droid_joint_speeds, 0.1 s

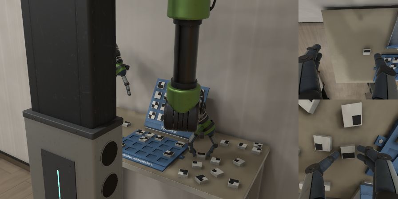R joints -20 -2 86 -40 -85 -87, 446 -161 25, 0 0 -100, -36 93 0, 42, tips 0 -30 145, 12 29 147, -12 29 146. L joints 25 36 54 36 -110 65, 613 400 158, -1 0 -100, -13 -99 0, 126, tips 0 75 145, 12 -74 147, -12 -74 147. Torso joints 775. Base. Camera -629 -540 632, 81 49 -32, 52 -85 3

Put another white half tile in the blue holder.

[0.00, 0.01, -0.01, 0.00, 0.00, 0.00, 0.86, 0.000, 0.000, 0.000, 0.000, 0.000, 0.000, 0.000, 0.045, 0.000, 0.00, 0.00, 0.01, 0.00, 0.00, 0.00, 0.00, 0.000, 0.000, 0.000, 0.000, 0.000, 0.000, 0.000, 0.000, 0.000, 0.000, 0.000, 0.000, 0.00]
